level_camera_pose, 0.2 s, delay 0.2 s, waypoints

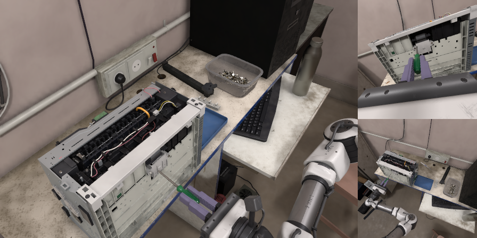R 15 575 348, -76 1 65, 65 8 76, 15. Camera 1521, -1 70 71, 100 1 0
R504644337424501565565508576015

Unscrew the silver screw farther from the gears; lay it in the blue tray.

R505644337424501565553557562000
